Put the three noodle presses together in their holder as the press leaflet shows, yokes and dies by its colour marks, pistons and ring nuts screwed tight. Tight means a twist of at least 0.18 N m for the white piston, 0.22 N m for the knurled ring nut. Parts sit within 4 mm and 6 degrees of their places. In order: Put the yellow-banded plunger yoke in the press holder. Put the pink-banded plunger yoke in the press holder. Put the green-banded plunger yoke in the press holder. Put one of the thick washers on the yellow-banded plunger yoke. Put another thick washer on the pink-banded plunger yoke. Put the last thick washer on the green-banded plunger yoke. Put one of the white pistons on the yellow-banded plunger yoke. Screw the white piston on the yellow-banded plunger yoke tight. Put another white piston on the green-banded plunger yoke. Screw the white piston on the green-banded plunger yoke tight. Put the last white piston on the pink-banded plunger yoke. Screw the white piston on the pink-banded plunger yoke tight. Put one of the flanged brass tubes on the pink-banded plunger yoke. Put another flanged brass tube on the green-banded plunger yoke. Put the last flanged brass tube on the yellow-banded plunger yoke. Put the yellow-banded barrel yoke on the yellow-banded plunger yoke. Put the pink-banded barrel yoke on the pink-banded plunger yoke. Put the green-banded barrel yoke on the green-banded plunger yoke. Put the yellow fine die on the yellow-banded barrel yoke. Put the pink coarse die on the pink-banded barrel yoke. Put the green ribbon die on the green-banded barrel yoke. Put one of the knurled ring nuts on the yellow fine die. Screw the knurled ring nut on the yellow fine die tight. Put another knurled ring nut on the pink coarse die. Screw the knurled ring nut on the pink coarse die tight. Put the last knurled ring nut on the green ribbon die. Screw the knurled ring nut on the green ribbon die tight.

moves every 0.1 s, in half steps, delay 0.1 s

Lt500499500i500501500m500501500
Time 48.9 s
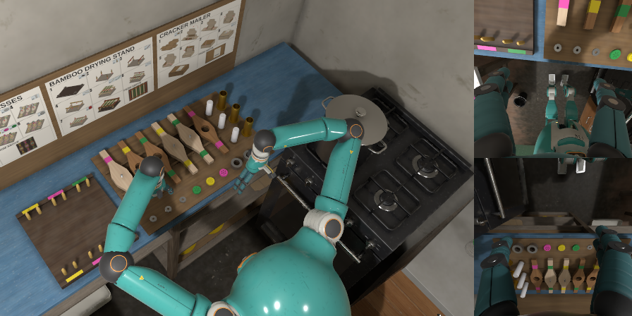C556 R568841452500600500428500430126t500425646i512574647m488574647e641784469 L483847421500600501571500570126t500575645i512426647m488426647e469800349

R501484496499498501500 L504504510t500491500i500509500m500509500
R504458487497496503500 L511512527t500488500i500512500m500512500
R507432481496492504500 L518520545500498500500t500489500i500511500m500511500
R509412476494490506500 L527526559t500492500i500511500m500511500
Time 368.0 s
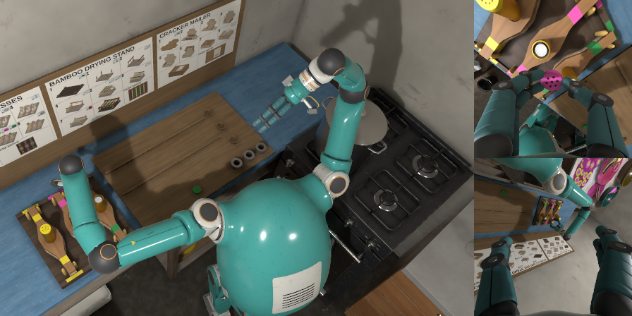C556 R561741441439574473473448419126t500425646i512574647m488574647e636753489 L421854419501600500508500600026t500521645i512479646m488479646e459805356

L472510484
L490506494
hold
hold
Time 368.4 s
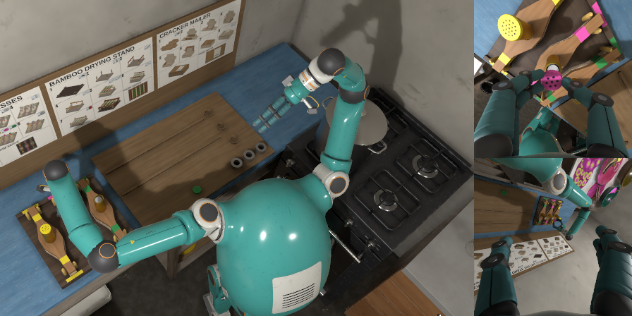C556 R561741441439574473473448419126t500425646i512574647m488574647e636753489 L414855415500600500508500600026t500521645i512479646m488479646e459806357

hold
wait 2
L499498502
hold
hold
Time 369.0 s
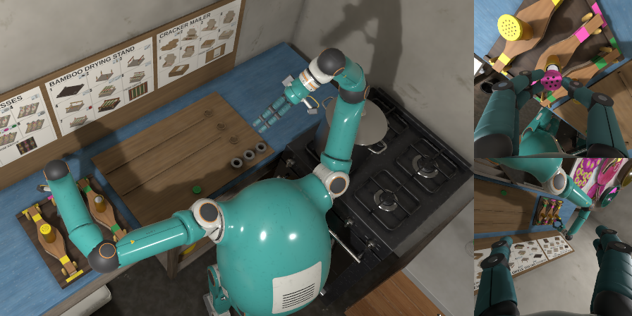C556 R561741441439575473473448419126t500425646i512574647m488574647e636753489 L414855415500600500508500600026t500521645i512479646m488479646e459806357

hold
L500514500501500498500
L499528502
L499530502
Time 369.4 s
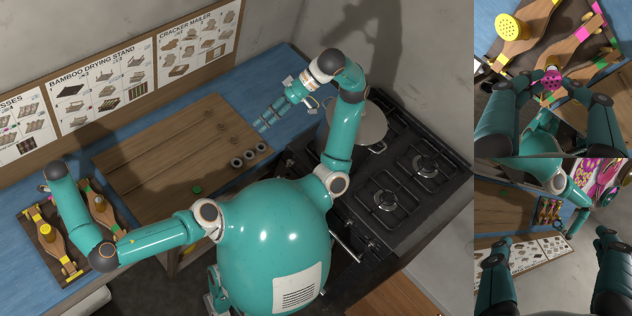C556 R561741441439575473473448419126t500425646i512574647m488574647e636753489 L414857415501600500508500600026t500521645i512479646m488479646e459806357

L499526502
L500520500
L500514500501500498500
L500510500
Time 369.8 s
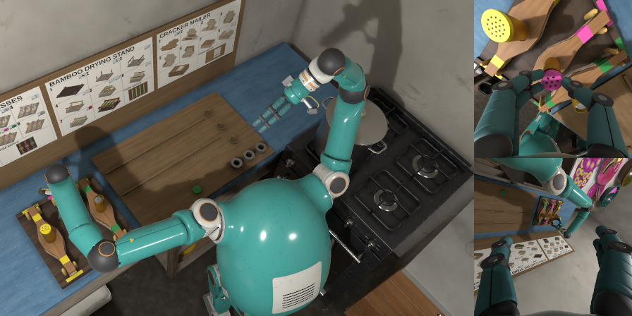C556 R561741441439575473473448419126t500425646i512574647m488574647e636753489 L414862415501600500508500600026t500521645i512479646m488479646e459806357

L500510500
L500506500
hold
hold
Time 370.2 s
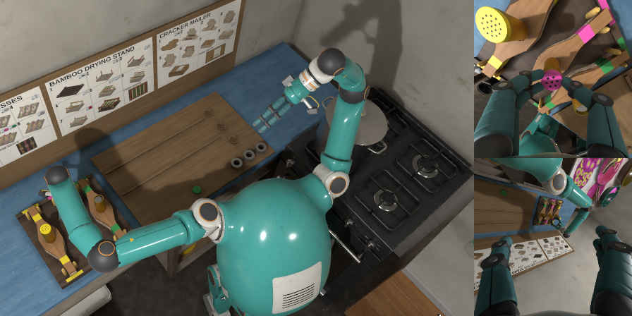C556 R561741441439575473473448419126t500425646i512574647m488574647e636753489 L414864415501600500508500600026t500521645i512479646m488479646e459806357

Lt500494498i500505498m500505498
Lt500499500i500501500m500501500
Lt500502500i500499500m500499500
Lt500503500i500497500m500497500
Lt500503500i500496500m500496500
Lt500507500i500492500m500492500
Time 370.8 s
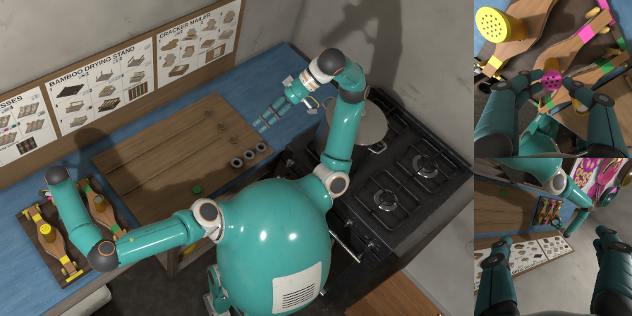C556 R561741441439575473473448419126t500425646i512574647m488574647e636753489 L414864415501600500508500600030t500524645i512477647m488477647e459806357

Lt500508500i500492500m500492500
Lm500495500
hold
hold
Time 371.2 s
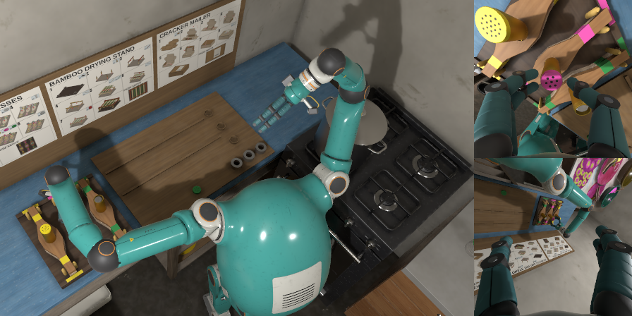C556 R561741441439575473473448419126t500425646i512574647m488574647e636753489 L414864416501600500508500600047t500532645i512468647m488469647e459806357

Lt500501500
hold
L504488502
L508466506
L529462519
L561480536e501504498
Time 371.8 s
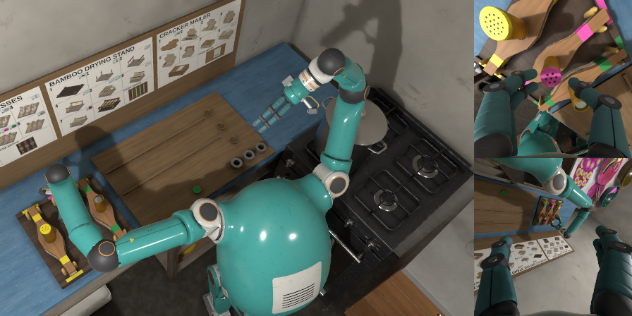C556 R561741441439575473473448419126t500425646i512574647m488574647e636753489 L414860416501600500508500600048t500533645i512468647m488468647e459806357

L580498546e497508503
L587504551
L589510552500500500500
L590514550
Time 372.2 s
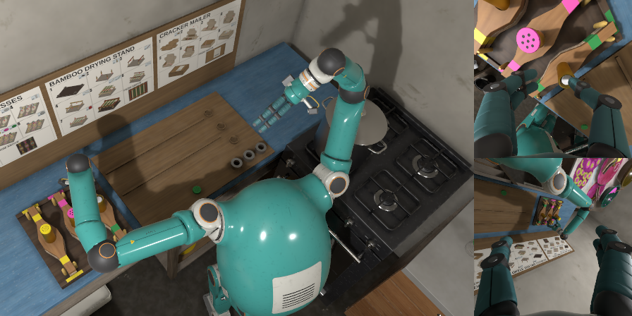C556 R561741441439575473473448419126t500425646i512574647m488574647e636753488 L430858426501600500508500600048t500533645i512468647m488468647e459806358

L589516552
L587520551
L587524551e479498541
L587524551
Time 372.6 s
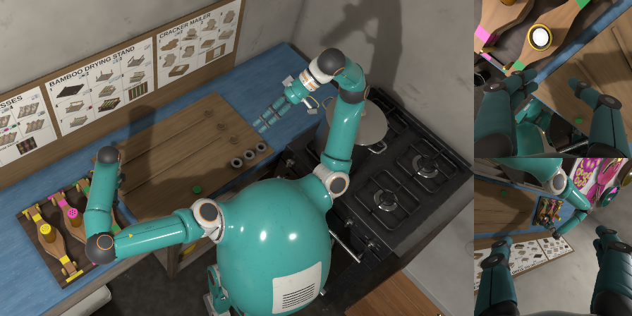C556 R561741441439575473473448419126t500425646i512574647m488574647e636753489 L450862437500600500508500600048t500533645i512468647m488468647e456804363

L585524551500500500500
L588526549
L588524549
L585524551
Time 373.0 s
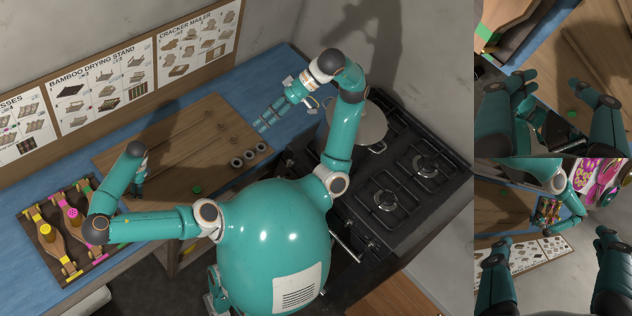C556 R561741441439575473473448419126t500425646i512574647m488574647e636753489 L470867448500600499508501600048t500533645i512468647m488468647e451802377

L586524549
L587524545e495492602
L592526540e503490607
L594524535502500501500e509492608
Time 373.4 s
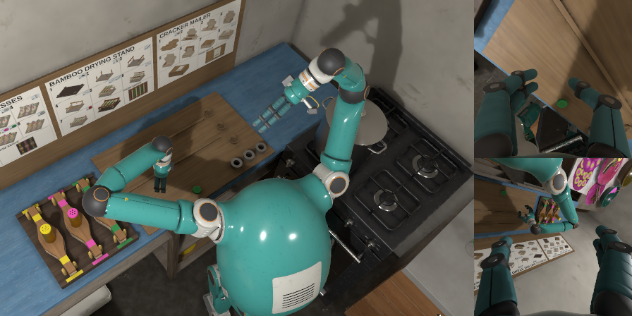C556 R561741441439575473472449419126t500425646i512574647m488574647e636753489 L489873459500600499508501600048t500533645i512468647m488468647e448800399

L594524524e518496607
L593524515
L579526507
L553528503
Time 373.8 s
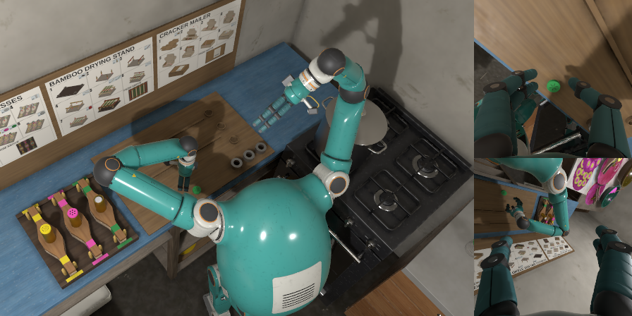C556 R561741441439575473473449419126t500425646i512574647m488574647e636753489 L510878465500600500508500600048t500533645i512468647m488468647e452799424

L528524501
hold
hold
hold
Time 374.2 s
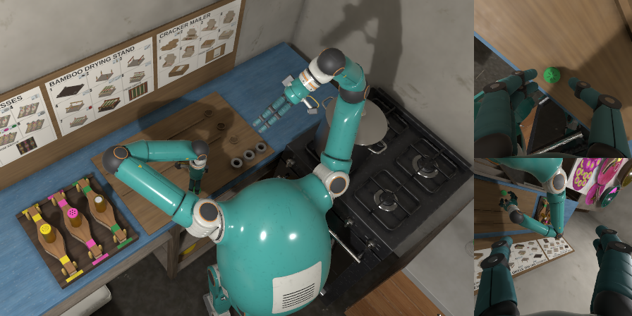C556 R561741441439575473473448419126t500425646i512574647m488574647e636753489 L518883466500600500508500600048t500533645i512468647m488468647e455802433

L500500500
L504512500
L513532499
L513544499e509520530
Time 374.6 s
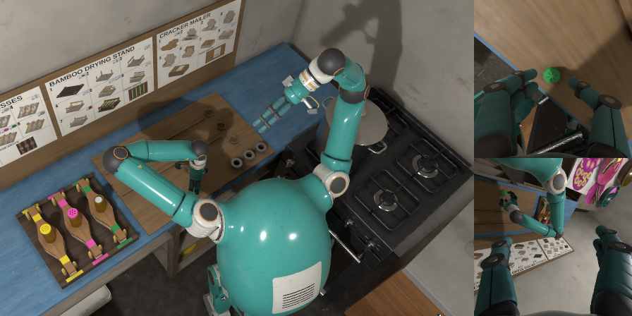C556 R561741441439575473473448419126t500425646i512574647m488574647e636753489 L518884465500600500508500600048t500533645i512468647m488468647e455802433

L506544500
L502534501
hold
hold
